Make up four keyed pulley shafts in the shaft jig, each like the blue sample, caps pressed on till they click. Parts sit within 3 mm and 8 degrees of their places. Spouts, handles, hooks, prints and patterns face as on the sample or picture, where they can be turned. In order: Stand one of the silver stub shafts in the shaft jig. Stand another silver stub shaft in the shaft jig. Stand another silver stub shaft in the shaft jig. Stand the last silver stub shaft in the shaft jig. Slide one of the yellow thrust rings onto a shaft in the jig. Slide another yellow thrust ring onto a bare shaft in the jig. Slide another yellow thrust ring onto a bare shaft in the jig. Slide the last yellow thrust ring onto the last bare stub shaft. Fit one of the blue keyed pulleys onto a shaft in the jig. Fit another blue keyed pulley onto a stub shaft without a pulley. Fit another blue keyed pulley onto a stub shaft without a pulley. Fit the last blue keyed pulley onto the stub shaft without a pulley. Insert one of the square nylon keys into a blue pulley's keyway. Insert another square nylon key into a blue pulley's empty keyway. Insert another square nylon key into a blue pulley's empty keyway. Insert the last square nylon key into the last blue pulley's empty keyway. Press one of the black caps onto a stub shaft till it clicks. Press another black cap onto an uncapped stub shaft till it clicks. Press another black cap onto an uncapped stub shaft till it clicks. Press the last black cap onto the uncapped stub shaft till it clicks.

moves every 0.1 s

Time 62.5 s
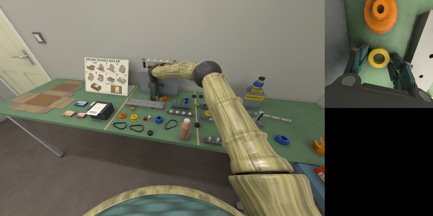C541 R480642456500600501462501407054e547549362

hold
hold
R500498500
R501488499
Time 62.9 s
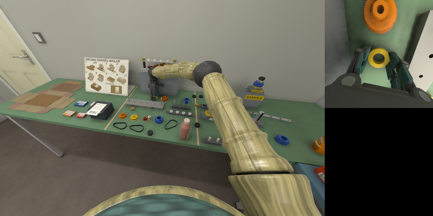C541 R480641456500600501462501407051e547549362

R504477498
R513465494
R523459489e529469491
R531457486
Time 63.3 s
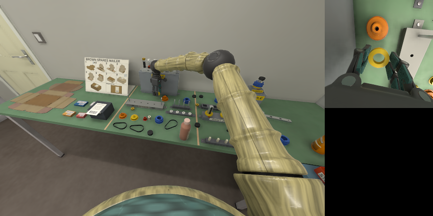C541 R487626453500600502462501407051e554538359

R535460484
R540464482
R543470479
R547478478e547477482
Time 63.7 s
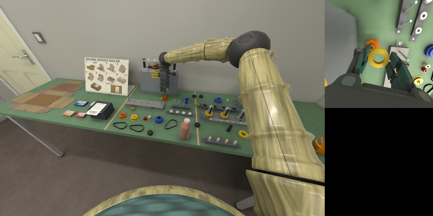C541 R505611445500600502462502407051e571523352

R550485477e549482481
R551493477e548486480
R551497476e547488478
R551499476e546491477
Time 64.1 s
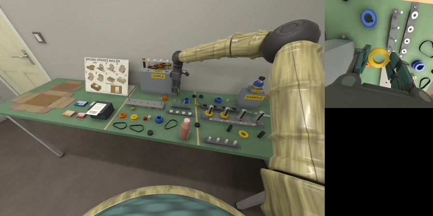C541 R527608435499600502462501407051e593516343

R551499476e545492476
R551500476e544494475
R551500476e543496474
R552500476e542498472
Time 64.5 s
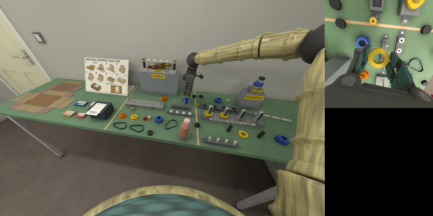C541 R546609426500600502462501407051e612513331

R551499476e541500471
R551500476e540502470
R550500476e538503470
R550499477e537504468
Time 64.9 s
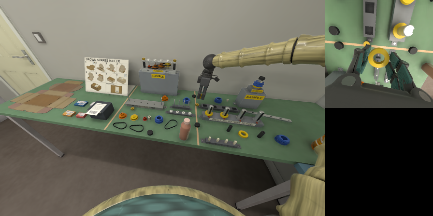C541 R569608415499600501462501407051e630514318

R550499477e536506467
R550500476e536509466
R550500476e535511466
R550499477e533513465
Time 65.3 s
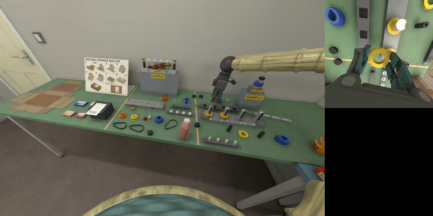C541 R591609405499600502462501407051e646518303

R550499476e532515464
R550499476e531517463
R550499476e529519463
R551501477e527521463
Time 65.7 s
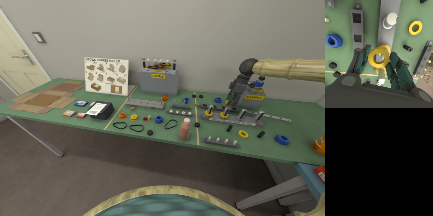C541 R616608393499600502462501407051e661526286

R550501478e525523465
R544501480e522524469
R536502483
R522506489
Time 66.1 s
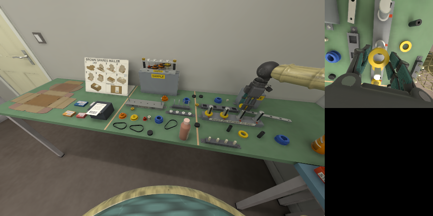C541 R633610385499600501462501407051e670536272

R510508495
R502506499
hold
hold
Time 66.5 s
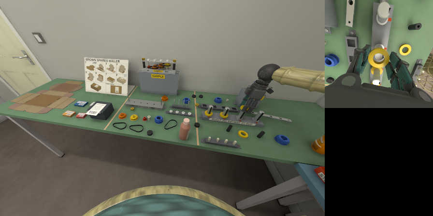C541 R634612384500600501462501407051e671538270

hold
hold
hold
R501501500
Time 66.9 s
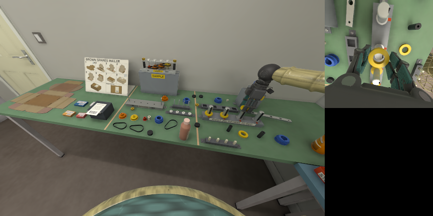C541 R635612384500600501462501407051e671538270

R500502499
R499503499
R498504499
R499505500
